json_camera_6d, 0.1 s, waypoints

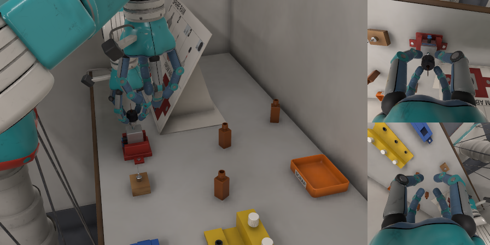R -51 -46 628, 5 85 52, -33 -48 81, 31, tips 0 -23 123, 22 0 123, 0 22 123, -22 0 123. L -127 -21 942, 5 85 52, -90 -19 40, 37, tips 0 25 123, 25 0 123, 0 -25 123, -25 0 123. Base. Camera 573, -5 -85 -52
{"right": {"position": [-0.051, -0.046, 0.628], "rotation": [-0.944, 0.207, -0.256, -0.326, -0.480, 0.815], "gripper": 0.031, "thumb": [0.000, -0.023, 0.123], "index": [0.022, 0.000, 0.123], "middle": [0.000, 0.022, 0.123], "ring": [-0.022, 0.000, 0.123]}, "left": {"position": [-0.127, -0.021, 0.942], "rotation": [-0.439, 0.487, -0.755, -0.897, -0.188, 0.400], "gripper": 0.037, "thumb": [0.000, 0.025, 0.123], "index": [0.025, 0.000, 0.123], "middle": [0.000, -0.025, 0.123], "ring": [-0.025, 0.000, 0.123]}, "base": [0.000, 0.000, 0.000]}

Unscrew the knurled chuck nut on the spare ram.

{"right": {"position": [-0.051, -0.046, 0.628], "rotation": [-0.944, 0.207, -0.255, -0.326, -0.479, 0.815], "gripper": 0.031, "thumb": [0.000, -0.022, 0.123], "index": [0.022, 0.000, 0.123], "middle": [0.000, 0.022, 0.123], "ring": [-0.022, 0.000, 0.123]}, "left": {"position": [-0.127, -0.021, 0.943], "rotation": [-0.881, 0.281, -0.381, -0.470, -0.436, 0.767], "gripper": 0.027, "thumb": [0.000, 0.020, 0.123], "index": [0.019, 0.000, 0.123], "middle": [0.000, -0.020, 0.123], "ring": [-0.021, 0.000, 0.123]}, "base": [0.000, 0.000, 0.000]}
